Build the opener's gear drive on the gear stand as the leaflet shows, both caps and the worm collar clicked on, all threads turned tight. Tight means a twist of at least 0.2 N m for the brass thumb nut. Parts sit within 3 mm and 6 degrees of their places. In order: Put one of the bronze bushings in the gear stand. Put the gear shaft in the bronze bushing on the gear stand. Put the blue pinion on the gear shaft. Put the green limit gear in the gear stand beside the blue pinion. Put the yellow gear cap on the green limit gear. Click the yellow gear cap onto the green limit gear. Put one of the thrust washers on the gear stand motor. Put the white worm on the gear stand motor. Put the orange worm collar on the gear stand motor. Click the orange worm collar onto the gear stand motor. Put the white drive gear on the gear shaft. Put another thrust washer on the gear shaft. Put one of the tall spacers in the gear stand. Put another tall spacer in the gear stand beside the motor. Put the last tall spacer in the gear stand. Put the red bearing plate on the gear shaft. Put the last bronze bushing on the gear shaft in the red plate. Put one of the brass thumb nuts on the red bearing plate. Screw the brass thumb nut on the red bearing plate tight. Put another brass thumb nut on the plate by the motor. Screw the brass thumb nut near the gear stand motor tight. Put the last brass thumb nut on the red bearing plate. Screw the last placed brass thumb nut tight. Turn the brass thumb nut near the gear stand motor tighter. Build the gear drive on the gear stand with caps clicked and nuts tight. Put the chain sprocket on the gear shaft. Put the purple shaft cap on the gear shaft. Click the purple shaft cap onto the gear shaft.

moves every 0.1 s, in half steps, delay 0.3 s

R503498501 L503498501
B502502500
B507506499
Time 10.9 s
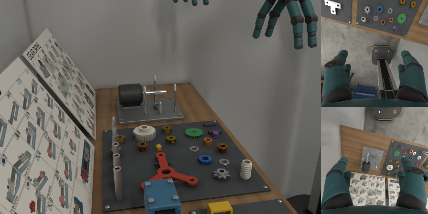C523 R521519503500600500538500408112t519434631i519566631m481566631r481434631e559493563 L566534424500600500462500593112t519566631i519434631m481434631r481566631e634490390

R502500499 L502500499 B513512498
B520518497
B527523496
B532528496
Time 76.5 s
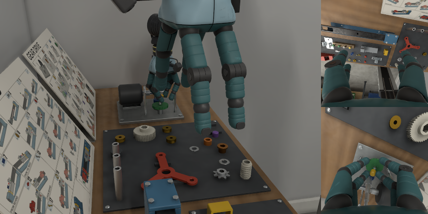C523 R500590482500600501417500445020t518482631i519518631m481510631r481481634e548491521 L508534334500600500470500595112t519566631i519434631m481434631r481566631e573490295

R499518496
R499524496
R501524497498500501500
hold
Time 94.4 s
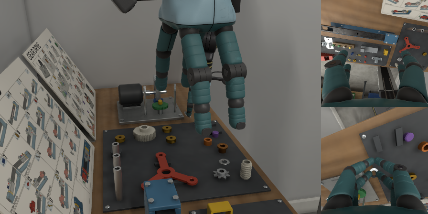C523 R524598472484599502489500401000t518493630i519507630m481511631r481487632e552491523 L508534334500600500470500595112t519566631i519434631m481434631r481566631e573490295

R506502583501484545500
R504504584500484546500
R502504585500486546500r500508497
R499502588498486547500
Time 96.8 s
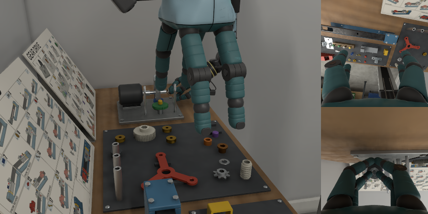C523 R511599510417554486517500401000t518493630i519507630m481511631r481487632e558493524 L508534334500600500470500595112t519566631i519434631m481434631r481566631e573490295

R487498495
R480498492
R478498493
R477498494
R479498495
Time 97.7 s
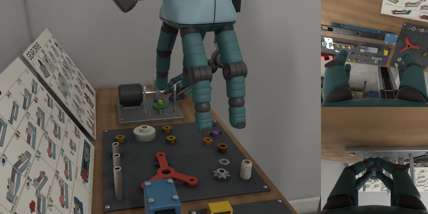C523 R506599509417554486517500401000t518493630i519507630m481511631r481487632e557494524 L508534334500600500470500595112t519566631i519434631m481434631r481566631e573490295

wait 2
Rt500501500i500498499m500494498r500508497
Rt500497500i500502500m500498499r500504498
Rt500493501i500507501m500503500r500499499
Rt500492501i500508501m500505500r500498499
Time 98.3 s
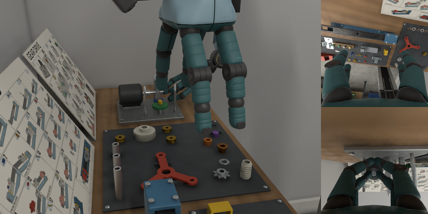C523 R505599509417554486517500401000t518493630i519507630m481511631r481487632e557494524 L508534334500600500470500595112t519566631i519434631m481434631r481566631e573490295

hold
Ri500504500r500498499
hold
Rr500499500
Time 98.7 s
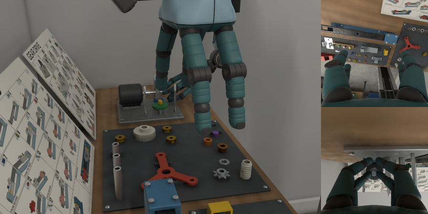C523 R505599509417554486517500401010t518487631i519513631m481514631r481485631e557494524 L508534334500600500470500595112t519566631i519434631m481434631r481566631e573490295

R502498499r500500501
hold
Rr500501500
hold
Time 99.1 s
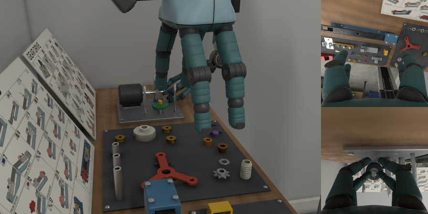C523 R505599509417554486517500401014t518485631i519515631m481516631r481484631e557494524 L508534334500600500470500595112t519566631i519434631m481434631r481566631e573490295

hold
R524498503501500497500t500492500i500508500m500507500r500493500
R547498502501500494500t500491500i500509500m500508500r500491500
R568494483503500486500r500492500
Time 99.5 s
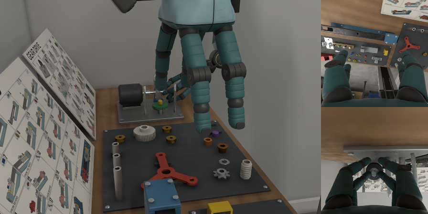C523 R505599509417554486517500401014t518485631i519515631m481516631r481485631e557494524 L508534334500600500470500595112t519566631i519434631m481434631r481566631e573490295

R576490456505502475500
R569488424507504464500
R561486401507504457500
R550484389506504455500
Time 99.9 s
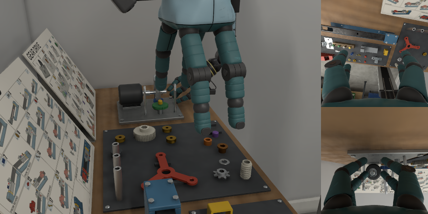C523 R514599507421560487516500401031t518476631i519524631m481523631r481476631e557490525 L508534334500600500470500595112t519566631i519434631m481434631r481566631e573490295

R545484385506504452500
R540484388505502451500
R539484389505502451500
R534482393504502452500
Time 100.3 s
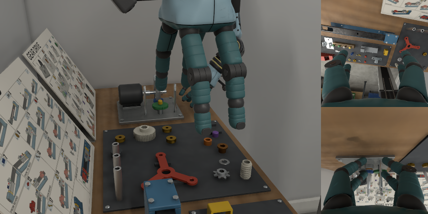C523 R523597490438578493512501401032t518476631i519524631m481524631r481476631e556484525 L508534334500600500470500595112t519566631i519434631m481434631r481566631e573490295

R534484393504504452500
R530484395502504450500
R531484397502504450500e477558477
R530484398502502450500
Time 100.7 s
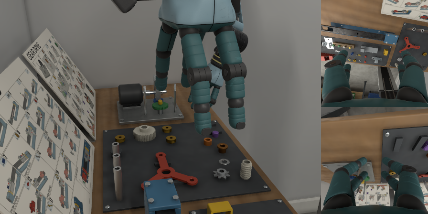C523 R528595473462592497510501400032t518476631i519524631m481524631r481476631e554487525 L508534334500600500470500595112t519566631i519434631m481434631r481566631e573490295

R528484399502502450500
R527486397504502449500
R525486398504504449500
R525486398502504450500
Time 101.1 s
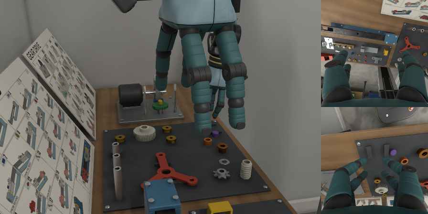C523 R534593456489599499507500400032t518476631i519524631m481524631r481476631e550497520 L508534334500600500470500595112t519566631i519434631m481434631r481566631e573490295

R525486398502504450500
R527486397502504450500
R526486396502504453500
R526486393502504453500
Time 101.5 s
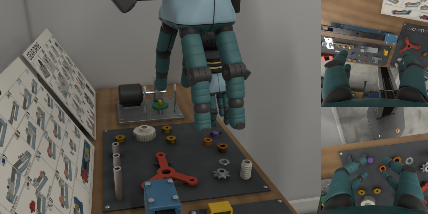C523 R538591440518598501505500400032t518476631i519524631m481524631r481476631e544511509 L508534334500600500470500595112t519566631i519434631m481434631r481566631e573490295

R527488390502504453500
R529490386501504451500
R529490386500504454500
R528494394499504460500
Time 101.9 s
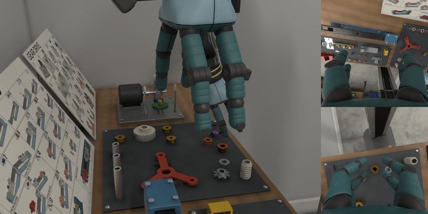C523 R543589422544590502503501400032t518476631i519524631m481524631r481476631e539523492 L508534333500600500470500595112t519566631i519434631m481434631r481566631e573490295

R524496407499504467500
R519504432499504477500
R514510457499502484500
R508510480
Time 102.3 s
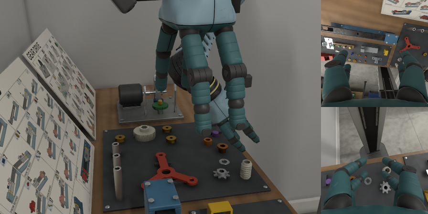C523 R547588403566576501501501400032t518476631i519524631m481524631r481476631e537529473 L508534333500600500470500595112t519566631i519434631m481434631r481566631e573490295

hold
hold
hold
R501500502
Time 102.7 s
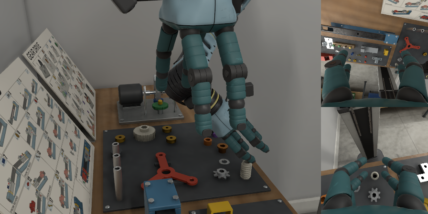C523 R549589398571570500500500400032t518476631i519524631m481524631r481476631e537531467 L508534333500600500470500595112t519566631i519434631m481434631r481566631e573490295

hold
R501508502
R500522500
R500536500
R500544500
R501544502
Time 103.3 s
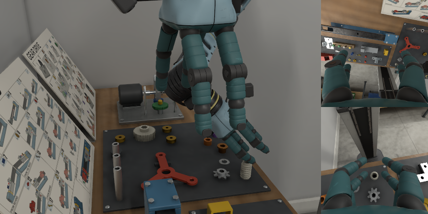C523 R549590398571571500500500400032t518476631i519524631m481524631r481476631e537531466 L508534333500600500470500595112t519566631i519434631m481434631r481566631e573490295

R501538502
R501526502
hold
hold
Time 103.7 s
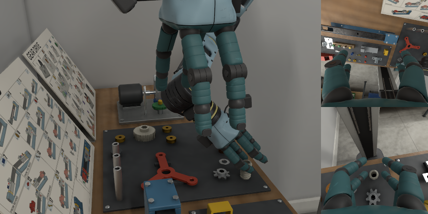C523 R548597397571570500500500400032t518476631i519524631m481524631r481476631e538532463 L508534333500600500470500595112t519566631i519434631m481434631r481566631e573490295

hold
hold
hold
hold
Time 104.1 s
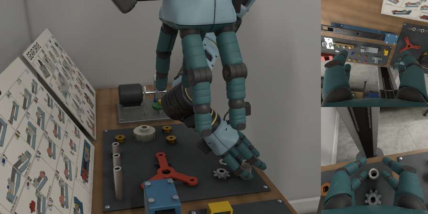C523 R548599397571571500500500400032t518476631i519524631m481524631r481476631e539532462 L508534333500600500470500595112t519566631i519434631m481434631r481566631e573490295

hold
R501500504
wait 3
Rt500503500i500497500m500492500r500507500
Rm500493500r500506501
Rm500493500r500506501
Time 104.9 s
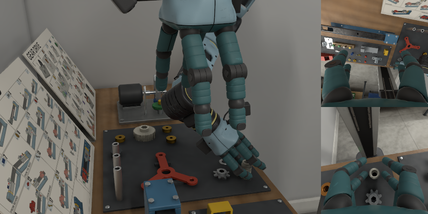C523 R548599398571571500500500400032t518476631i519524631m481524631r481476631e539532463 L508534333500600500470500595112t519566631i519434631m481434631r481566631e573490295

Rm500493500r500507500
Rr500507499
Rm500492499r500509499
Rm500490498
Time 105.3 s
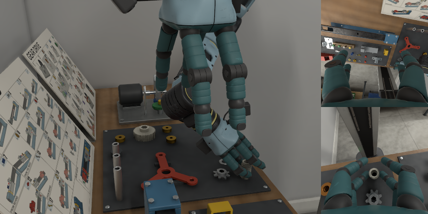C523 R548600398571571500500500400027t518479631i519522631m481517632r481481632e539532463 L508534333500600500470500595112t519566631i519434631m481434631r481566631e573490295

Rm500489496r500508498
Rm500488496
hold
Rm500488496
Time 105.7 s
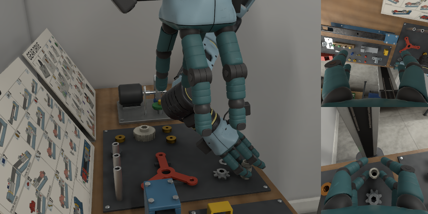C523 R548599398571571500500500400026t518479631i519521631m481516633r481482633e539532463 L508534333500600500470500595112t519566631i519434631m481434631r481566631e573490295

hold
hold
R502482511499500503500
R501468523498500508500
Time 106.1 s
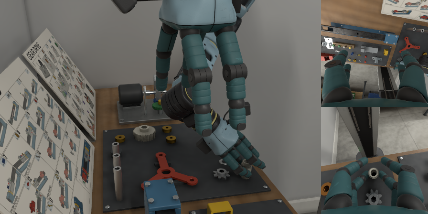C523 R548599398571571500500500400026t518479631i519521631m481515632r481481633e539532463 L508534333500600500470500595112t519566631i519434631m481434631r481566631e573490295

R500460553500498517500
R498462583501498526500
R498466608499496534500e498462625
R498468622498496540500
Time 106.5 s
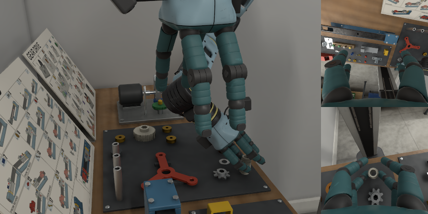C523 R548596401567574500500500400026t518479631i519521631m481514632r481481633e538531469 L508534333500600500470500595112t519566631i519434631m481434631r481566631e573490295

R499470626500494543500
R499474626499494544500
R498478622499494544500
R496484619499494544500
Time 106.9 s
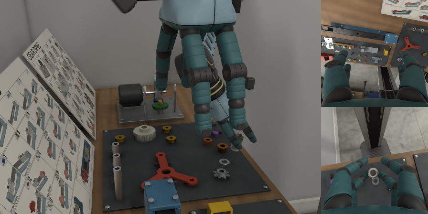C523 R547591420549587500502499400026t518479631i519521631m481514632r481481633e539524491 L508534333500600500470500595112t519566631i519434631m481434631r481566631e573490295

R492488614500494546500
R489494612500494546500
R485498609498494547500
R482500609497494546500
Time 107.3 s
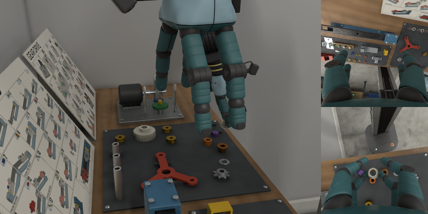C523 R545588440524597501505500400026t518479631i519521631m481514632r481481633e545510511 L508534334500600500470500595112t519566631i519434631m481434631r481566631e573490295

R478504607495494547500
R475508606495494547500
R470512605495494547500
R467514605495494547500
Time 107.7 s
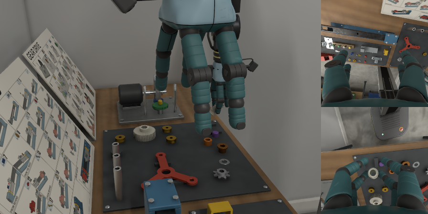C523 R541588458497600500508500400026t518479631i519521631m481514632r481481633e551492522 L508534334500600500470500595112t519566631i519434631m481434631r481566631e573490295

R461518606495494547500
R457522608495494547500
R454526611495494547500
R451528613493494546500
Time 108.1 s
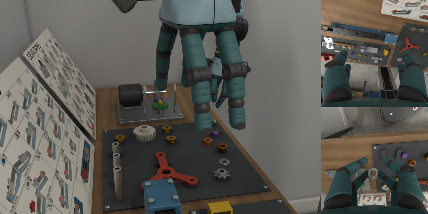C523 R535591476470595497511500401026t518479631i519521631m481514632r481481633e554479526 L508534334500600500470500595112t519566631i519434631m481434631r481566631e573490295

R446528614491496544500
R446526609492496542500
R448524595493496536500
R454520579496496529500
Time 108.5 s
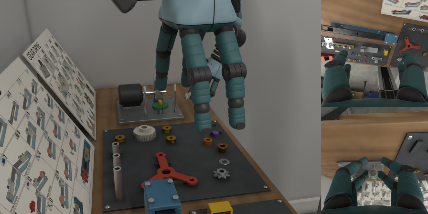C523 R526595495447584492515500401026t518479631i519521631m481514632r481481633e555477526 L508534334500600500470500595112t519566631i519434631m481434631r481566631e573490295

R459512554497498521500
R465506531498500516500
R477502513
hold
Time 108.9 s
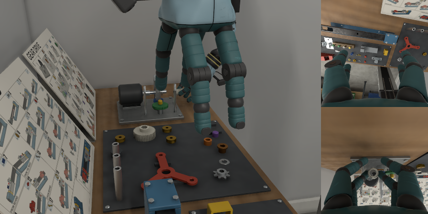C523 R517599509433573488517500402026t518479631i519521631m481514632r481481633e556482526 L508534334500600500470500595112t519566631i519434631m481434631r481566631e573490295

hold
hold
hold
hold
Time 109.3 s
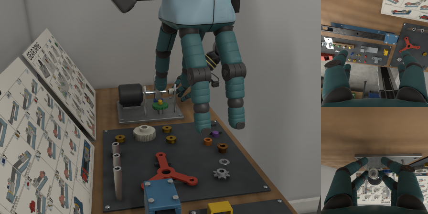C523 R514599511430571488517500401026t518479631i519521631m481514632r481481633e556484526 L508534334500600500470500595112t519566631i519434631m481434631r481566631e573490295

hold
R502498496
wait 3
R494498494
R486498490
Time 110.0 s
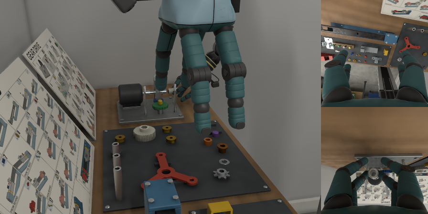C523 R514599511430571488517500401026t518479631i519521631m481514632r481481633e556484525 L508534334500600500470500595112t519566631i519434631m481434631r481566631e573490295

R476498490
R470498491
R460498491
R452498489
